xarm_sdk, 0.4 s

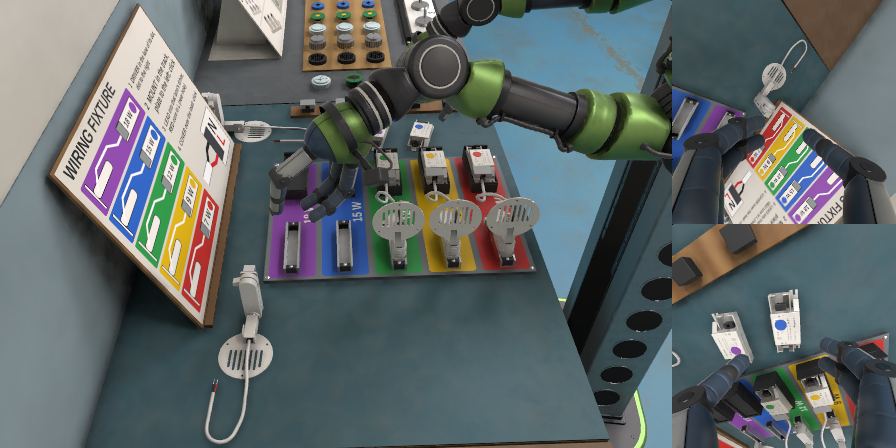R 329 -175 81, 8 19 -98, -98 17 -5, 76, tips 0 -47 145, 12 46 146, -12 46 147. L 483 332 249, 51 20 -84, 62 59 51, 40, tips 0 29 145, 12 -28 146, -12 -28 146. Base. Camera 338 897 764, 12 -72 -69, -99 -13 -3
right.set_servo_cartesian([328.5, -174.9, 81.4, -177.2, 11.9, -99.3])
right.set_gripper_position(514)
right.move_thumb(0.0, -47.4, 145.3)
right.move_index(11.5, 46.5, 146.3)
right.move_middle(-11.5, 45.6, 146.6)
left.set_servo_cartesian([483.0, 331.5, 249.1, 148.6, 10.2, 127.4])
left.set_gripper_position(271)
left.move_thumb(0.0, 29.2, 145.2)
left.move_index(11.5, -28.2, 146.3)
left.move_middle(-11.5, -28.2, 146.4)
base.move(0.0, 0.0, 0.0)

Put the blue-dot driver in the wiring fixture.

right.set_servo_cartesian([326.4, -176.8, 81.9, -177.0, 12.1, -99.2])
right.move_thumb(0.0, -47.6, 145.0)
right.move_index(11.5, 46.3, 146.3)
right.move_middle(-11.5, 45.5, 146.5)
left.set_servo_cartesian([480.3, 329.1, 251.3, 148.4, 10.1, 127.4])
left.set_gripper_position(269)
left.move_thumb(0.0, 29.1, 145.0)
left.move_index(11.5, -27.8, 146.2)
left.move_middle(-11.5, -27.8, 146.3)
base.move(-1.6, -0.6, 0.0)
